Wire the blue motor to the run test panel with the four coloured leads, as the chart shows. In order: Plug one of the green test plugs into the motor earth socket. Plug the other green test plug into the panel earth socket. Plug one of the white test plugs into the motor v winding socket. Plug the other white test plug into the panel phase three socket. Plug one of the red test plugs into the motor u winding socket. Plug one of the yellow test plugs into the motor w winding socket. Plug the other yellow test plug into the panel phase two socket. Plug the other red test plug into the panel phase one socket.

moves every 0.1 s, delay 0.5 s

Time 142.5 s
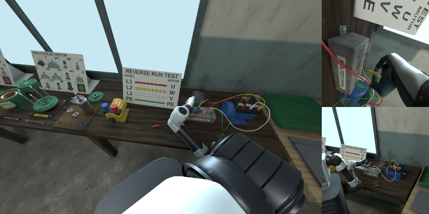C551 R561633358591538513486500599000t518535606i519557609m507545563r490543556l478542551e564629266 E467549

R499499501
hold
R498499501
R498499500
hold
hold
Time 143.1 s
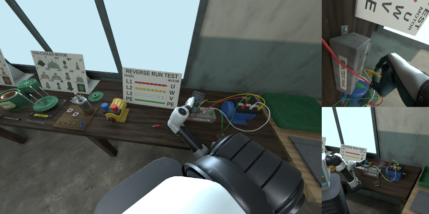C551 R561633358591538513486500599000t518535606i519557609m507545563r490543556l478542551e563629265 E467549

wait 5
R500504500499500500500
R500508500498500500500
R500509500498500500500
R499506500t503515491
R499504499
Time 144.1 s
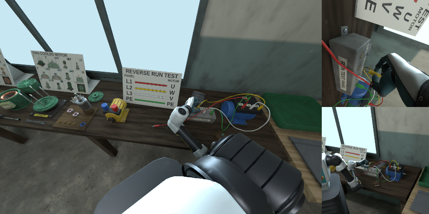C551 R560633358591539513486500599000t518535606i519557609m507545563r490543556l478542551e563629265 E467549

R499504499
R499504499
R499504500
R499503500
hold
